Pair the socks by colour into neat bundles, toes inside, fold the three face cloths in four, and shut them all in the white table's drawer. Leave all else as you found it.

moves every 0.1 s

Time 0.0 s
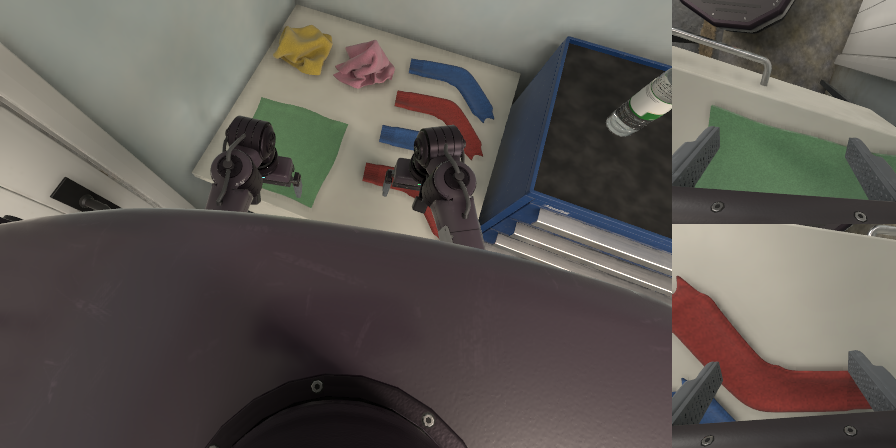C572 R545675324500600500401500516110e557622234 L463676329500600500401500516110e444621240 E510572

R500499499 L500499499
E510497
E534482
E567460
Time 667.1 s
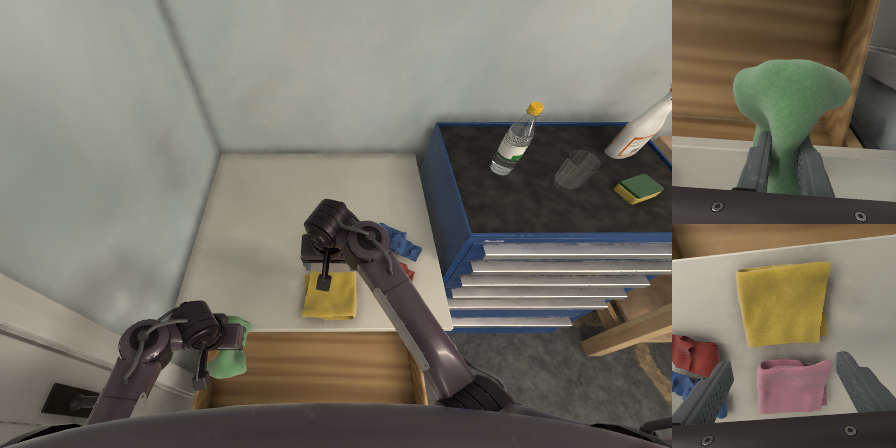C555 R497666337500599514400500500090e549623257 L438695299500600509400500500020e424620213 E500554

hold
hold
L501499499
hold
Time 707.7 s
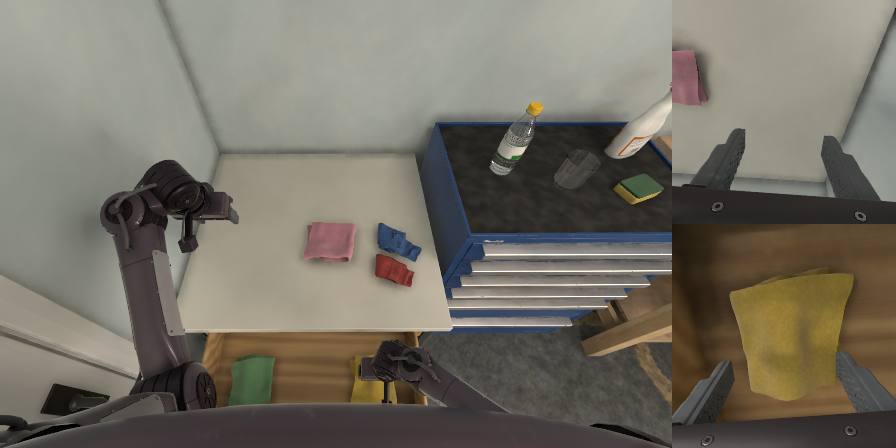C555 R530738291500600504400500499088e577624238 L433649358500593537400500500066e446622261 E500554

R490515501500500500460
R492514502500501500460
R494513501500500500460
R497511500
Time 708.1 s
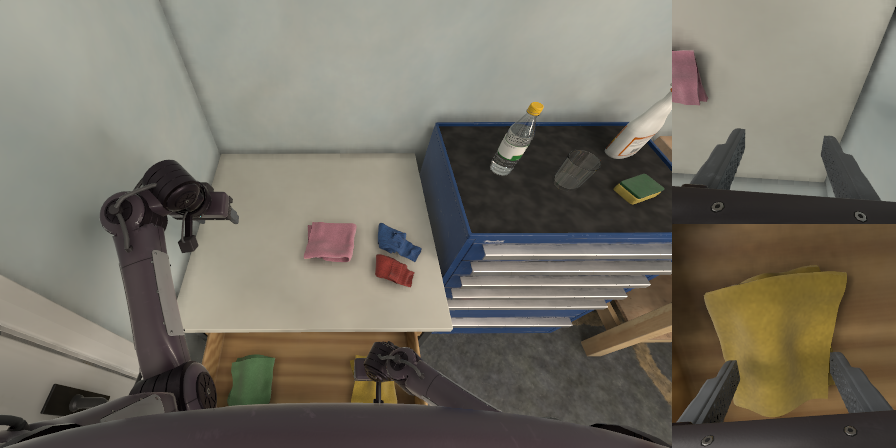C555 R527744291500600503400500499071e571625243 L433649358500593537400500500066e447622260 E500554

R499510500501500500461
R500510501
R501509500
R500508499
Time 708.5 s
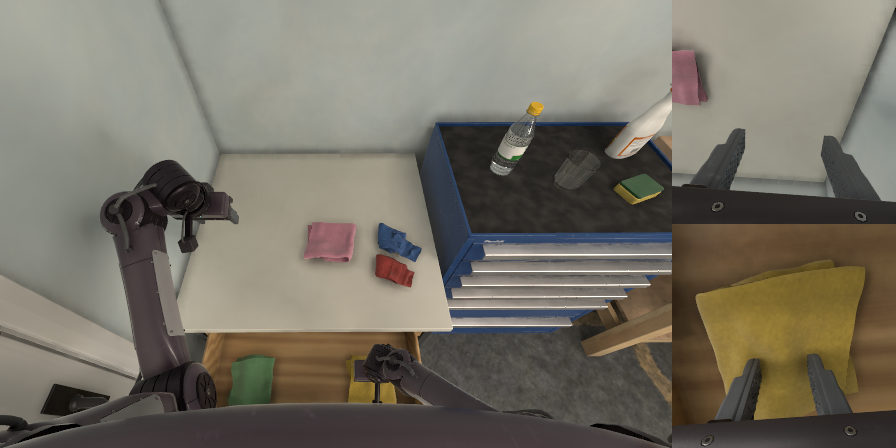C555 R526749292500600504400500500040e567625245 L433649358500593537400500500066e447622260 E500554

R500508500
R501507500
R500505499
R500503499
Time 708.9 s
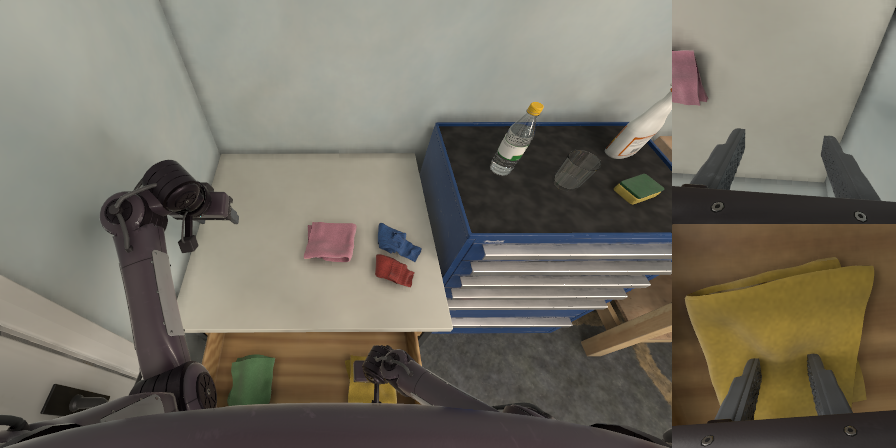C555 R526752292500600504400500499039e564625248 L433649358500593537400500500066e447622260 E500554

hold
hold
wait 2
R500501499
hold
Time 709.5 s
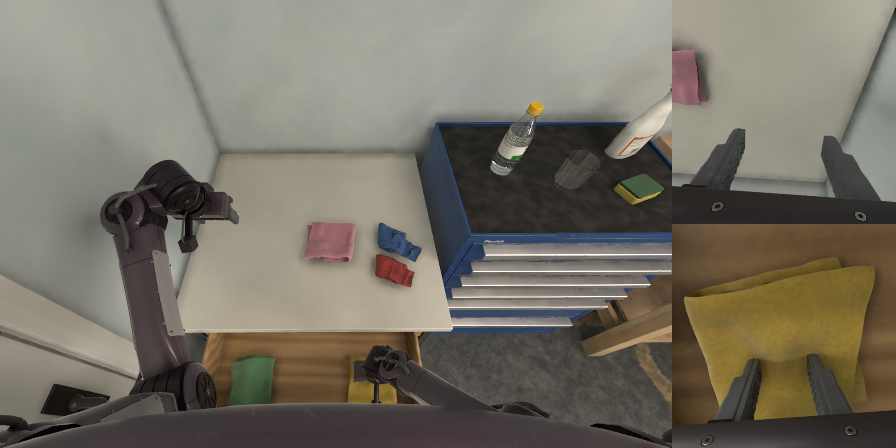C555 R526752292500600504400500500039e563625248 L433649358500593537400500500066e447622261 E500554

hold
hold
R501501499
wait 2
R501500499500500500512
R504500499
R508501499499501500500
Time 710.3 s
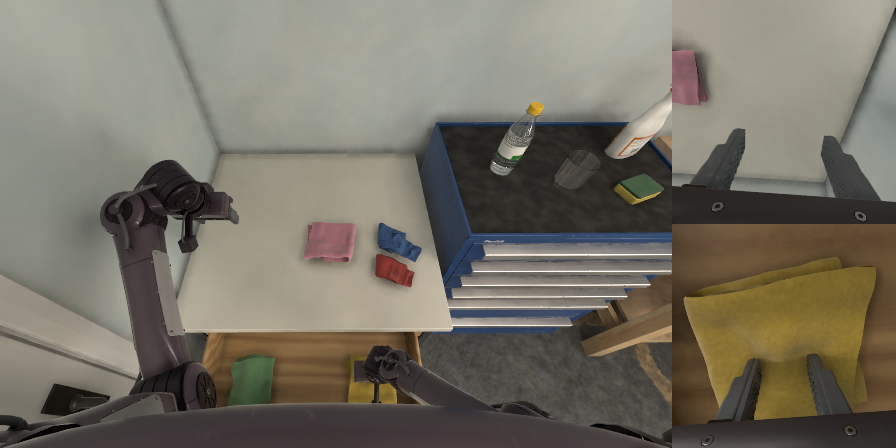C555 R527752292500600504400500499040e563625248 L433649358500593537400500500066e447622261 E500554

R510501499
R511500499
R511501499
R511501499
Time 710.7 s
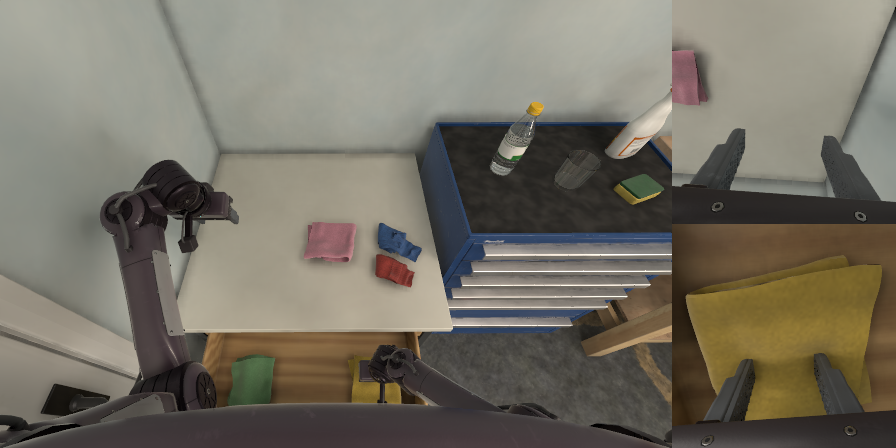C555 R530752292500600503400500500051e565625248 L433649358500593537400500500066e447622261 E500554

R511501499
R511501499
R511501499
R511501499
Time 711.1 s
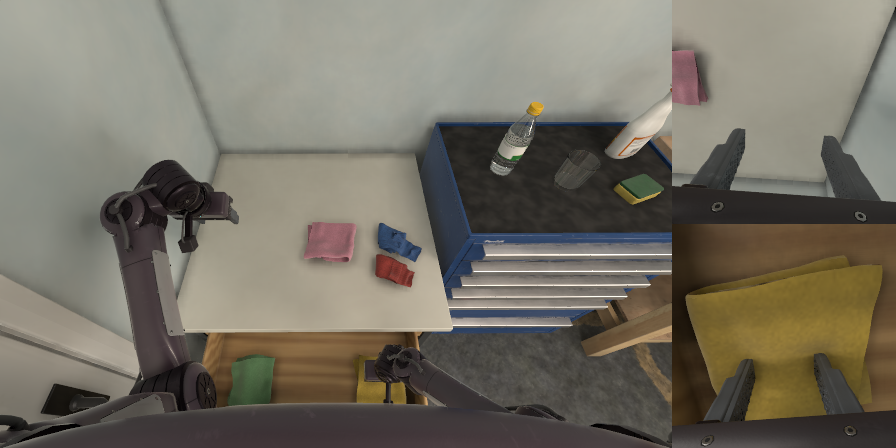C555 R534752292500600503400500500051e567625247 L433649358500593537400500500066e447622261 E500554

R508501498
hold
hold
R502493498 L500502495499500500500
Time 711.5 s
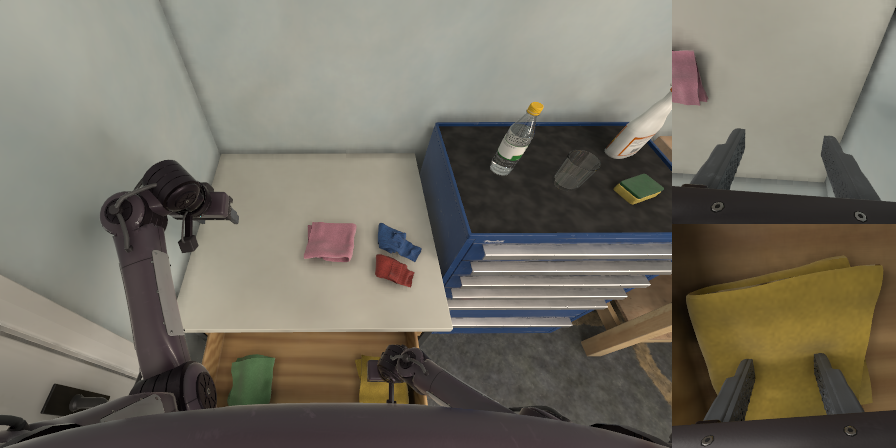C555 R535752292500600503400500500051e568625247 L433649358500593537400500500066e447622261 E500554

R501485497 L501506491498500500500
R500481497 L502509488498500500500
R499478497 L501512486497500500500
R498475498 L500514484497500500500
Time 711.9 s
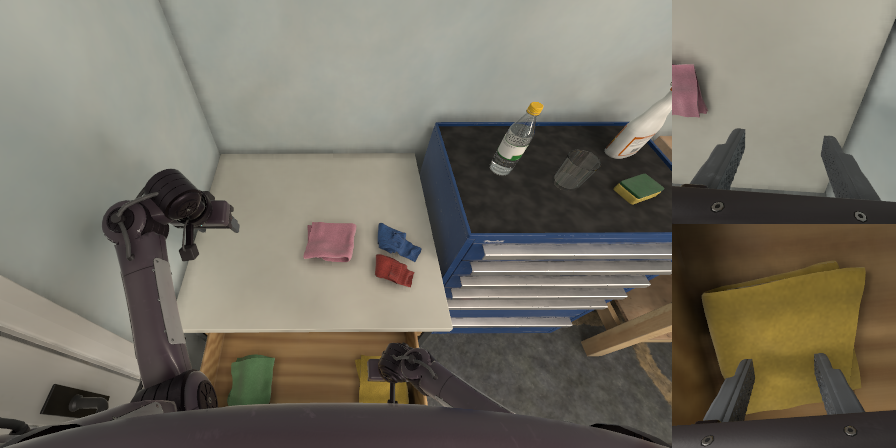C555 R535744291500600503400500500051e575624241 L433653353500594533400500500066e447623257 E500554

R497472498501500500500 L501517482496500500500
R496467498 L501521478496500500500
R495464498 L501525474495500500500
R495462498501500500500 L501527471495500500500
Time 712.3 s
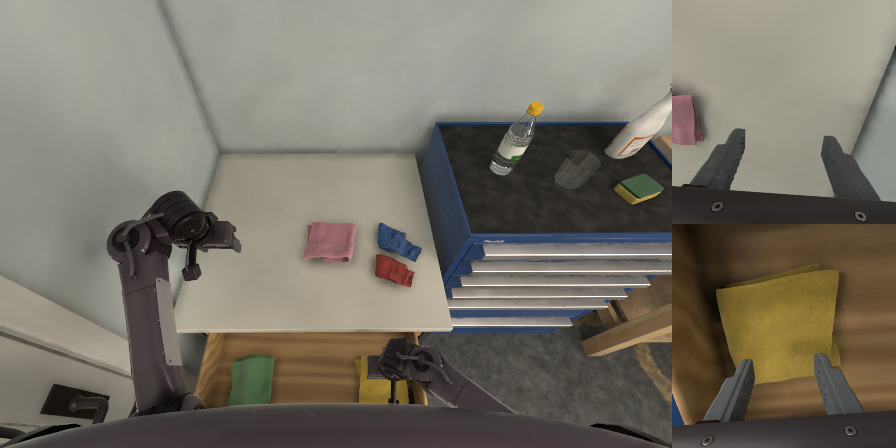C555 R533730291500600504400500500051e582622234 L434662344500596527400500500066e446625250 E500554

R494462498 L501528469495500500497
R494465499501500499500 L502527469496500500500
R494469501502500499500e507497494 L501525470496500500500
R494471503503500500500e506498497 L502523470496500500500
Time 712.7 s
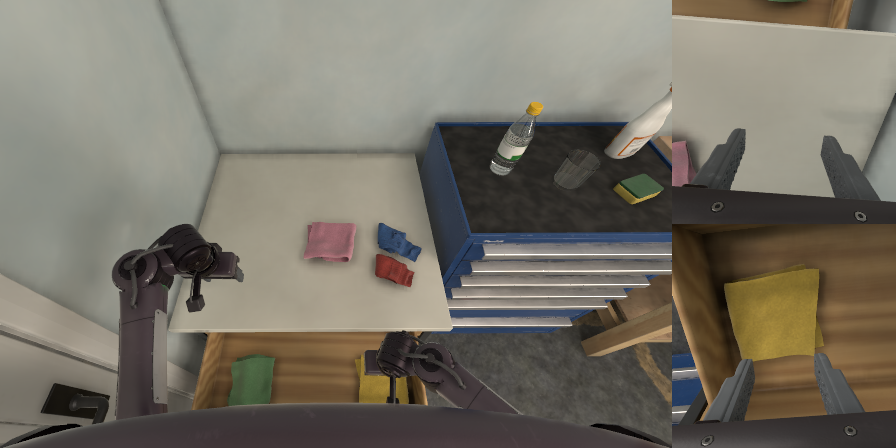C555 R531715291501600506400501500051e586620229 L434674331500598520400500500063e441626238 E500554

R493473506503500500500e503499498 L503522470496500500491
R493475510503500500500 L503521470497500500500
R493475512503500500500 L504521469497500499495
R492476515504500500500 L504520468497500499500
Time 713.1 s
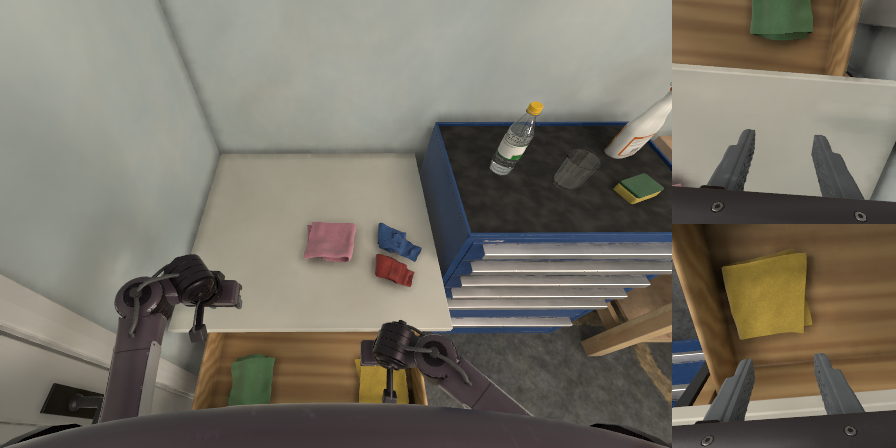C555 R528703295500599511400500500051e587620229 L436684318500599515400500500049e435625227 E500554

R491478517504500500500 L504519467497500500495
R491480519504500500500 L504518467497500500500
R492483519503500500500 L505516469497500500500e481491480
R495490512502500500500 L504510480e487494489
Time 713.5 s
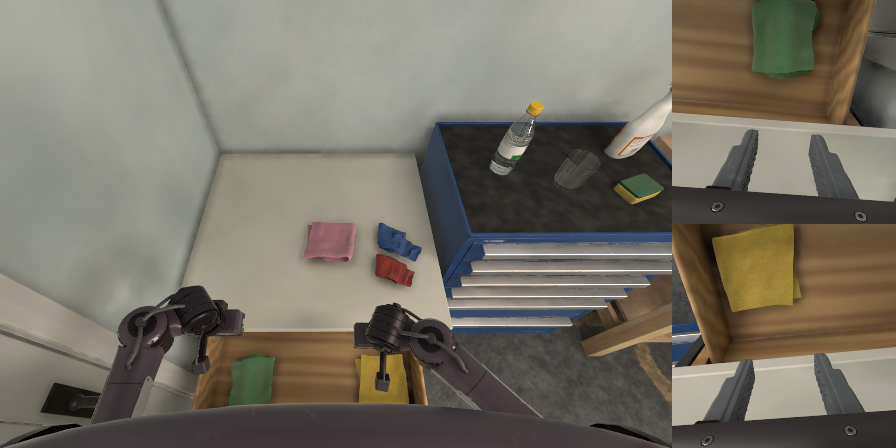C555 R524694303500599517400500500051e584621232 L438692304500599510400500500044e427622216 E500554

L501503493
hold
R501499499
R500498501500500500506 L501501498500500500495
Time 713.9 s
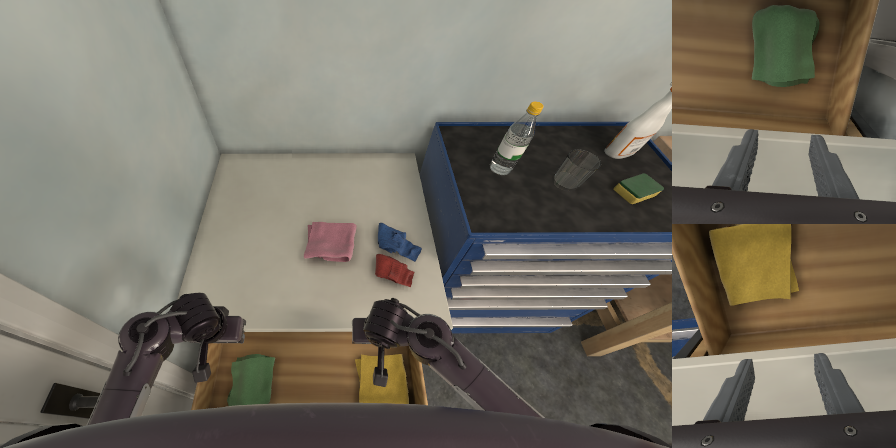C555 R523693304500598517400500500051e584622232 L438693303500600510400500500044e426621215 E500554

R493492513502500500500 L501509492
R486485527504500500512 L501517485499500500490
R484483534504500500500 L501521483498500500500
R484483535504500500506 L502522484498500500495
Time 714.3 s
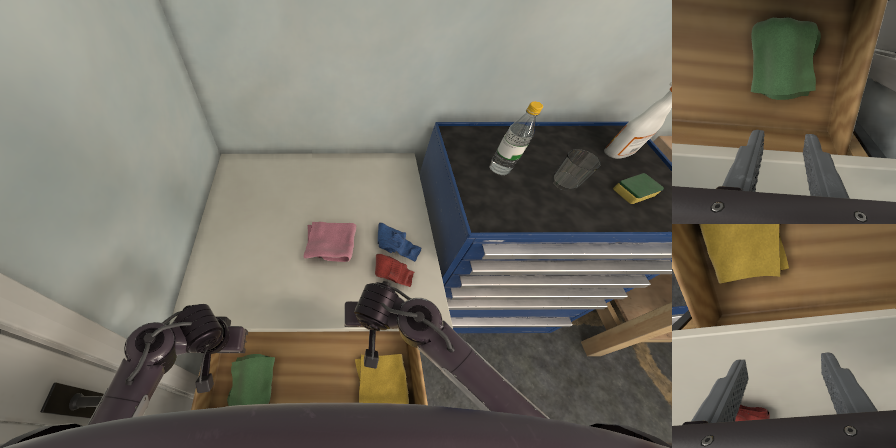C555 R518688315500598521400500500063e579623239 L439699298500600508400500500034e421619213 E500554

R485484535504500500500 L503522485
R486484535504500500506 L503522486499500500495
R486485535505500500500 L502522489499500500500
R486485535505500500503 L502523492499500500500
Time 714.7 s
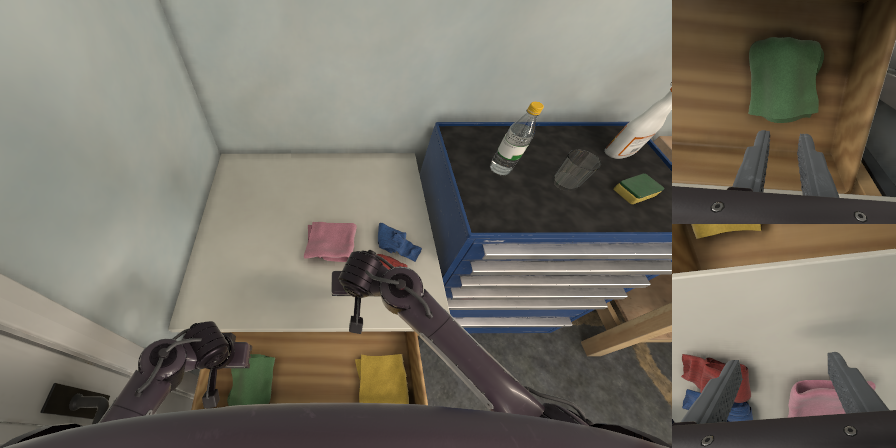C555 R512682331501596528400501500074e572624250 L440710292500600506400500500024e417617213 E500554

R487486536 L502523495
R487487536502500500500 L502523497499500500500
R487488536502500500500 L502523499
R488488536502499501500 L503524499500500500497
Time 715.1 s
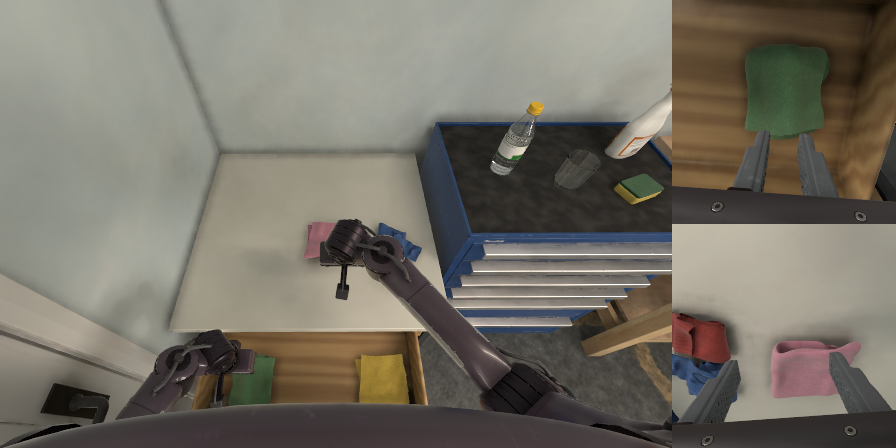C555 R505676347501595531400501500077e564622262 L440721291500600504400500500024e417618217 E500554

R489488536502500501500 L502524499
R489489535 L502524499
R489489536501500500500e482481534 L501524499
R489489537502500500503e482478534 L501525499
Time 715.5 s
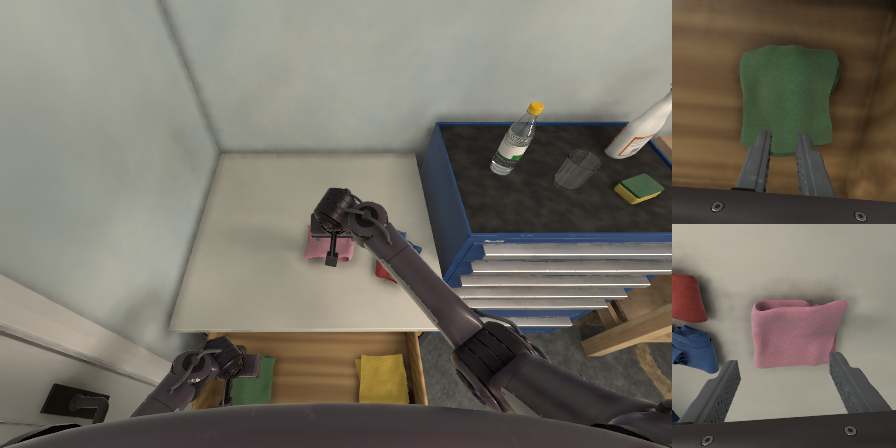C555 R500672363501595532400501500077e555616275 L441732291500600504400500500021e419621222 E500554

R490490538 L502525499
R491492535 L502523499
R495494520 L501513499
R499496505 L501503499
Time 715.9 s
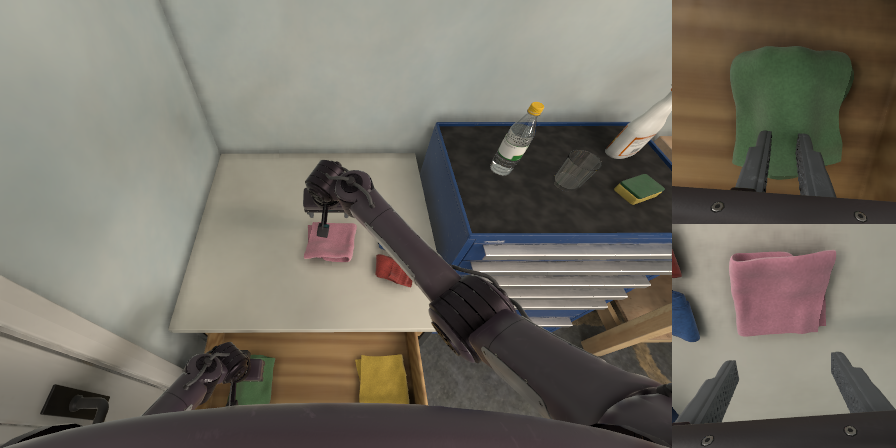C555 R496669377501594533400501500080e548607286 L441742290500600504400500500021e423623227 E500554

hold
hold
hold
hold
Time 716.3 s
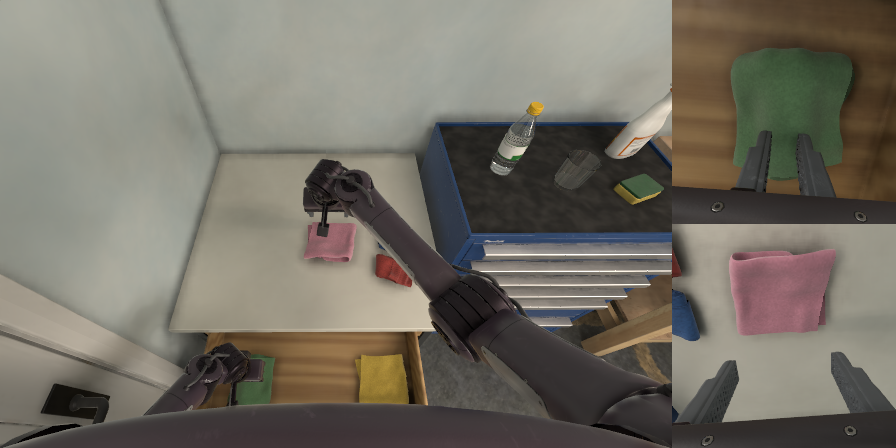C555 R496668378500594534400500500080e547607286 L441742291500600505400500500021e422623228 E500554

hold
hold
hold
hold
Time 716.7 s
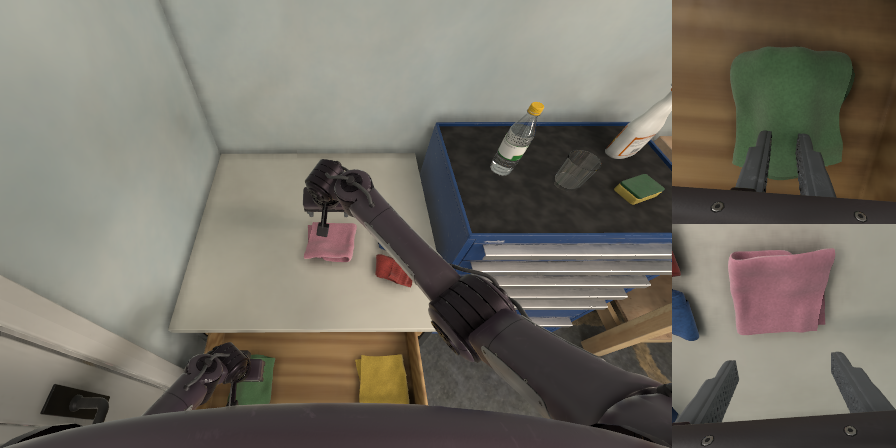C555 R496668377500594534400500500080e548607286 L441742290500600504400500500021e422623228 E500554

hold
R502499499 L500500499
hold
R502499499
L501499499
hold
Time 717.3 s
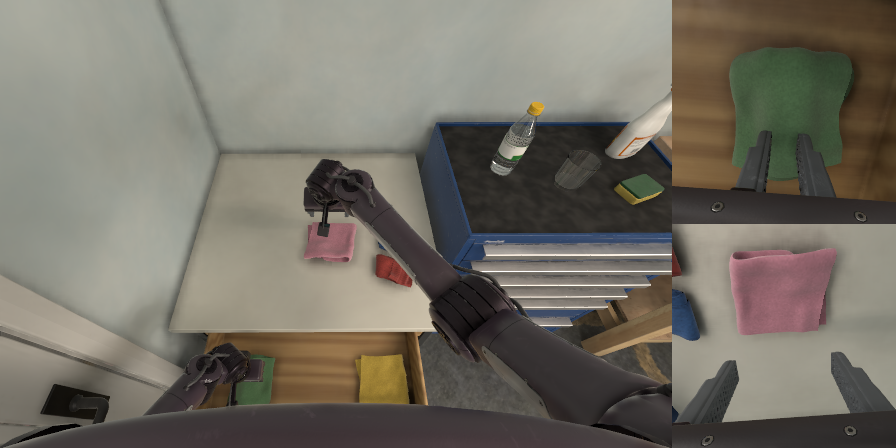C555 R496668378500594534400500500080e548607286 L441742290500600504400500500021e422623228 E500554

hold
L500503499
L500507499
L501508500
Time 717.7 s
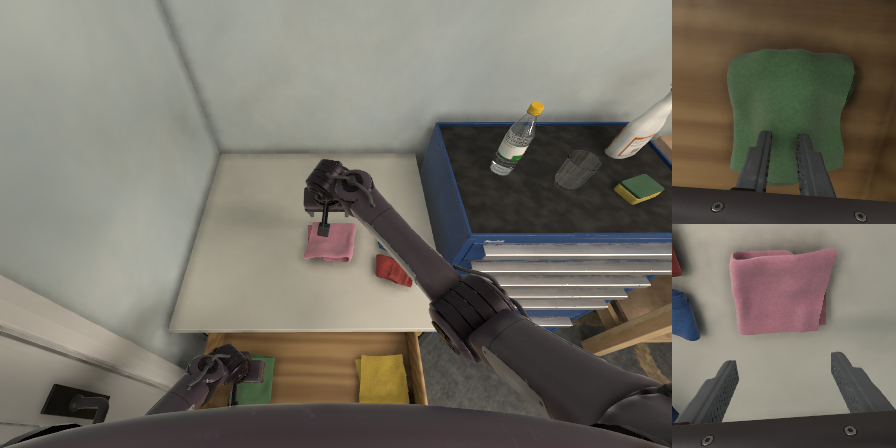C555 R496668378500594534400500500080e548607286 L441744290500600504400500500021e423623229 E500554

L501508500
L501508499
L501508499
L501508499
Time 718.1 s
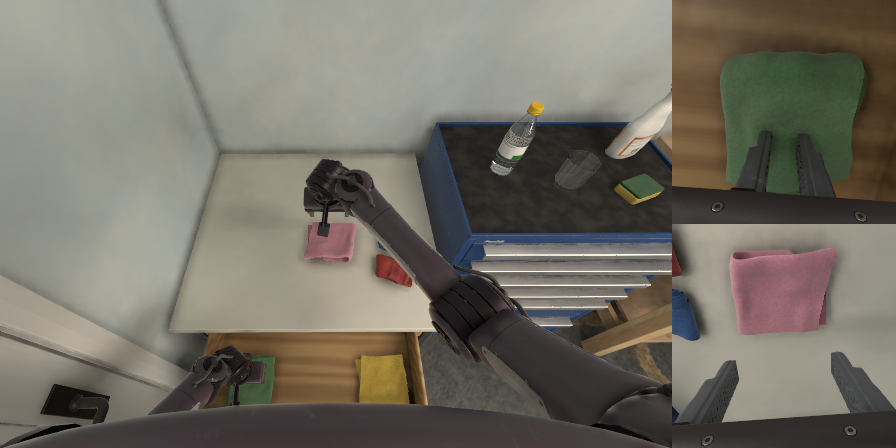C555 R496668378500594534400500500080e548607286 L441748290500600504400500500021e425624232 E500554

L500508499
L500508499
L501508499
hold
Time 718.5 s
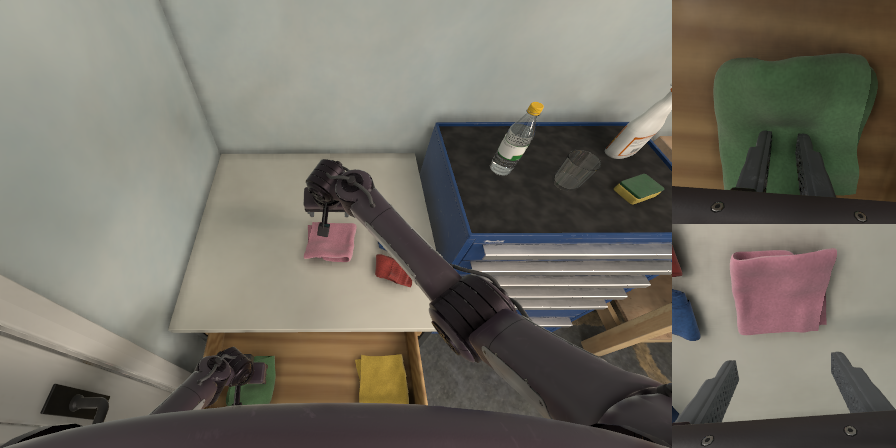C555 R496668378500594534400500500080e547607286 L441751291500600505400500500021e427624235 E500554

hold
hold
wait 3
L499501498
hold
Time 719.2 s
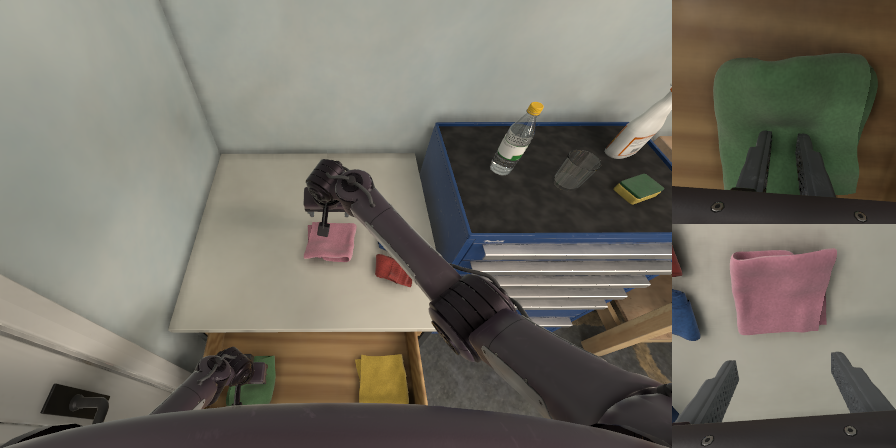C555 R496668378500594534400500500080e547607286 L441751291500600505400500500021e427624235 E500554

L499501498
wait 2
L499501499500500500503
L496501499
L493500499500500500505
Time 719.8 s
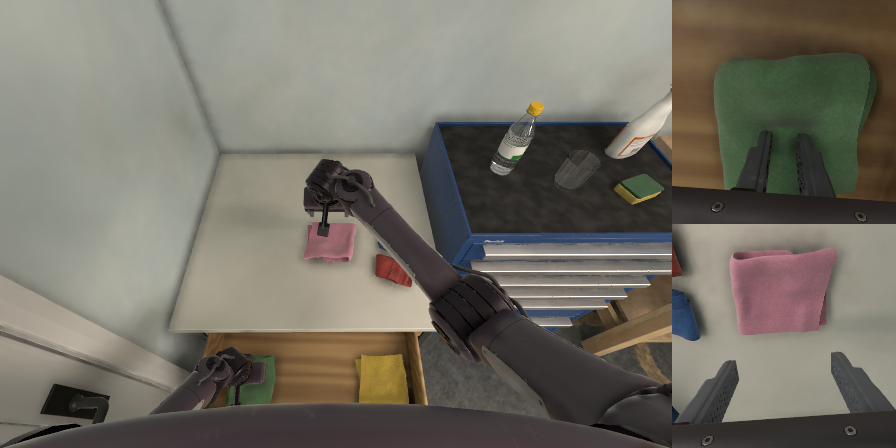C555 R496668378500594534400500500080e547607286 L441751291500600505400500500021e427624235 E500554

L491500499
L491501499501500501507
L491501500
L491500499
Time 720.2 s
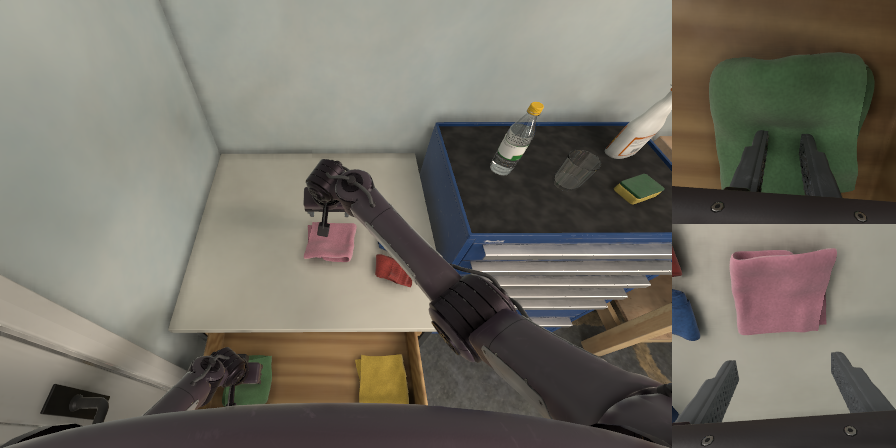C555 R496668378500594534400500500080e547607286 L438751291500600506400500500027e425624234 E500554

L493500499
hold
hold
hold
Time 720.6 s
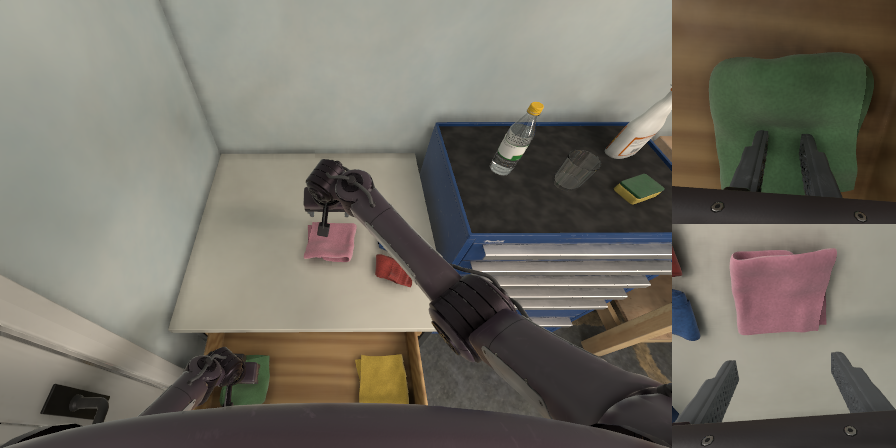C555 R496668378500594534400500500080e547607286 L436751291500600506400500500027e425624234 E500554

L499492498
L499483498
L499478497
R501499498 L500474498
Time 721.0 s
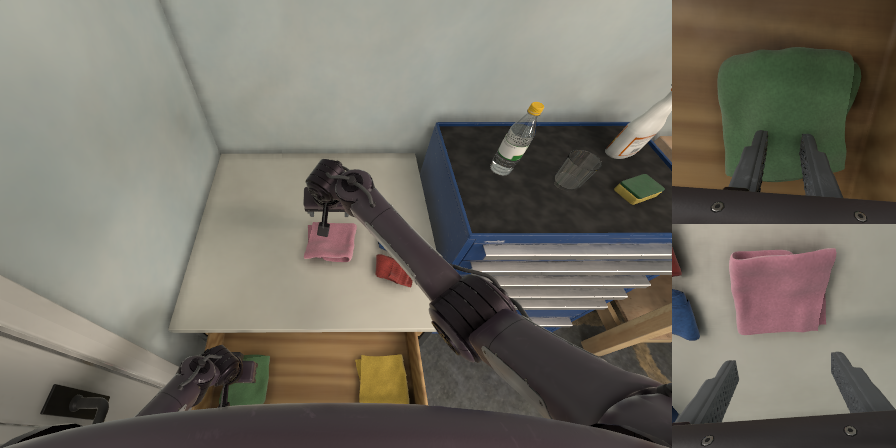C555 R496668377500594534400500500080e548607286 L436743290500600505400500500028e422622229 E500554

L502470498
L503466498
L504462498
L504460499499500500500
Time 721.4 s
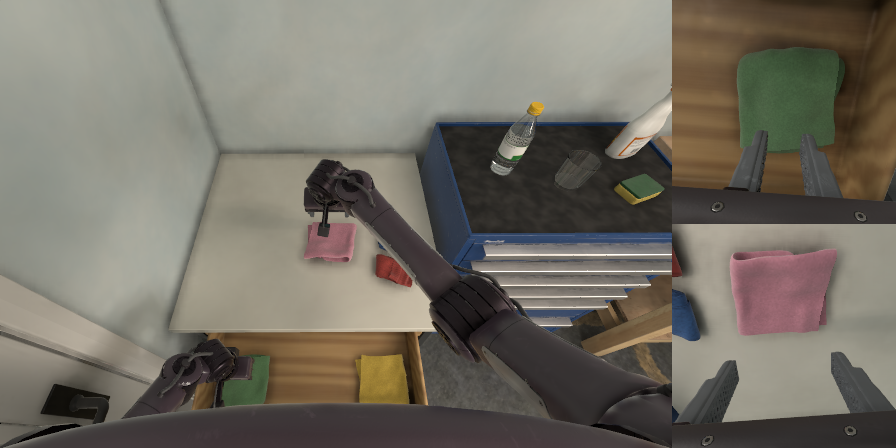C555 R496669377500594534400500500080e548607286 L437728290500600505400500500028e417619220 E500554

L504460499
L503460500500500500500
L502462503501500500500
L501464506502500500500
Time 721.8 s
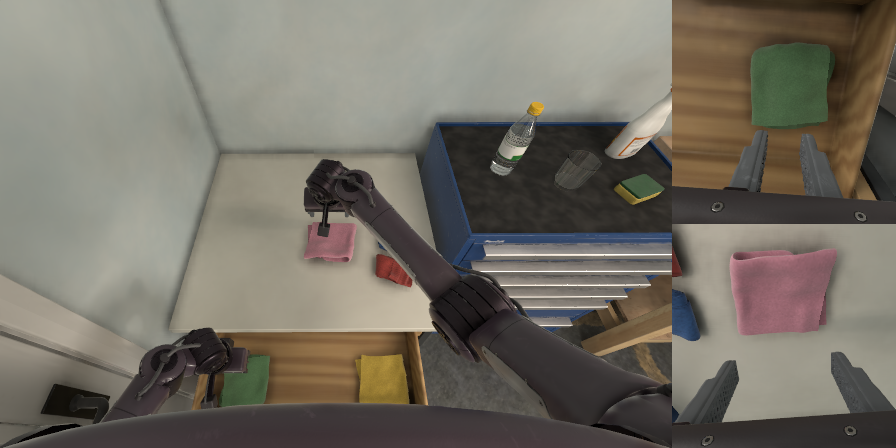C555 R496668378500594534400500500080e548607286 L438711291500600506400500500028e416617212 E500554

L500465512502500500500
L500466517502500500500
L500467521502500500500
L500469522502500500500
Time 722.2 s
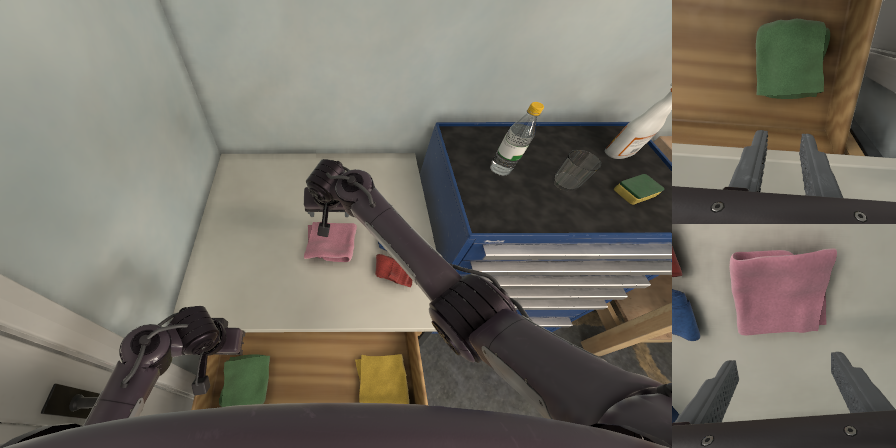C555 R496669378500594534400500500080e548607286 L438696299500600510400500500028e422619212 E500554

L500481514
hold
L500499499
hold
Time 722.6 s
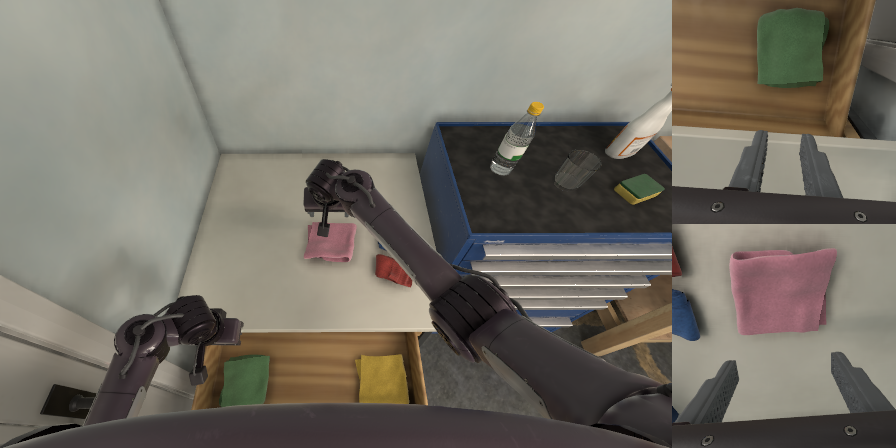C555 R496668377500594534400500500080e548607286 L437693301500599510400500500028e426621213 E500554

L501498502
L500491515502500501500
L498483528503500501500
L497479534503500500500
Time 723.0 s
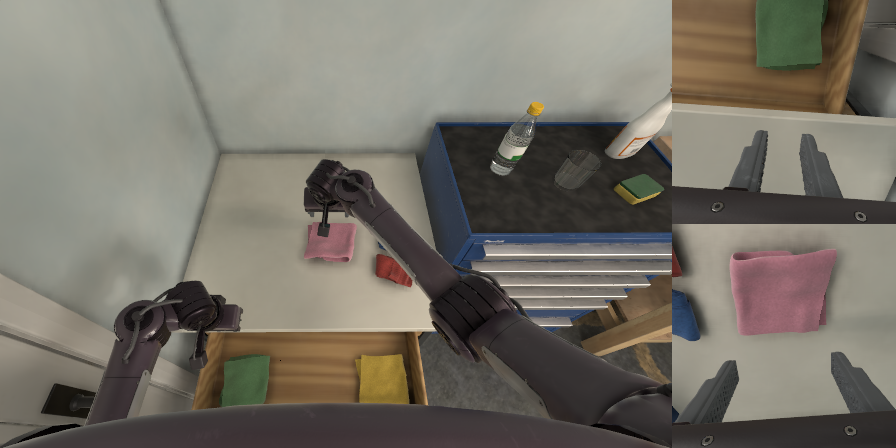C555 R496668378500594534400500500080e548607286 L436688310500599513400500500028e429623218 E500554

L497479534503499500500
L497478532503500500500e515507532
L498476531504500500500e515505533
L498475531504500500500
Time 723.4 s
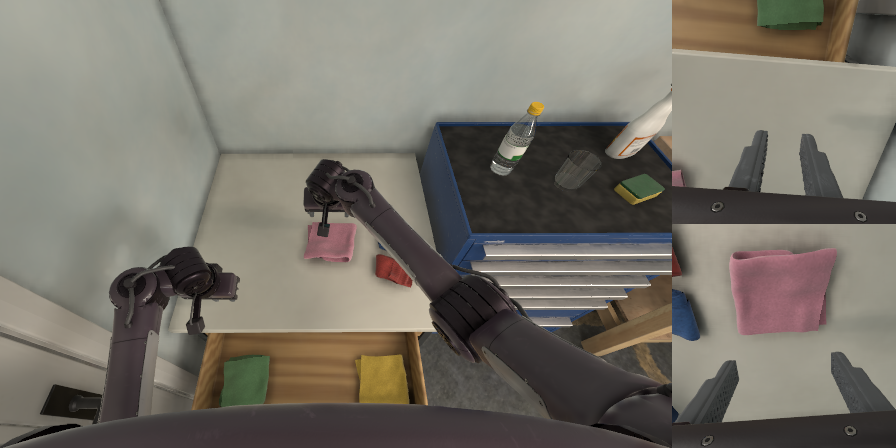C555 R496668377500594534400500500080e548607286 L435679325500598518400500500028e437626231 E500554

L498475530503500500509
L499474530504500500500
L500473530505500501519
L499472529506500501500
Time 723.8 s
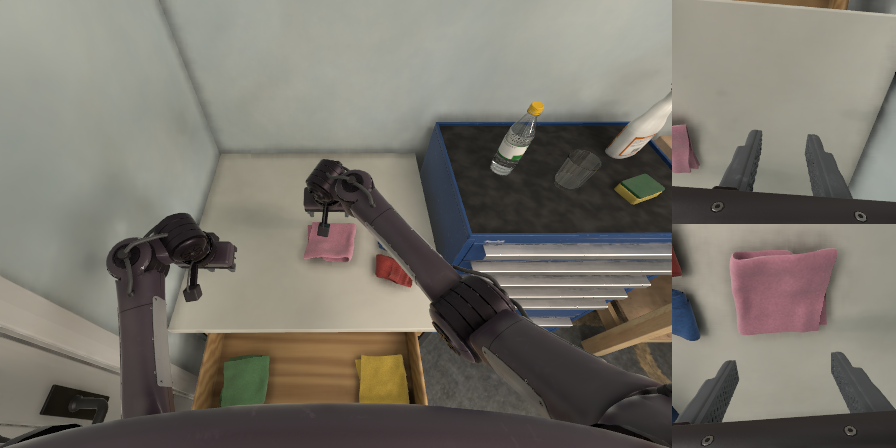C555 R496668377500594534400500500080e548607285 L434667338500597524400500500045e443626244 E500554

L499471528506500500519
L499470527506500500500
L499470527506500500509
L500469526506500500500
